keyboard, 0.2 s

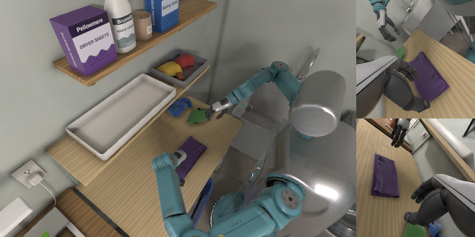R 215 774 694, -17 98 5, -96 -16 -24, 35, tips 15 22 124, 21 72 126, 4 72 126. L 17 803 420, -11 99 7, -54 0 -84, 59, tips 15 -10 124, 21 -84 125, 4 -84 125. Base. Camera 1787, 2 75 66, 100 -3 0

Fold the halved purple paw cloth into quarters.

L> d9 f9 w20 k1 e1 l1
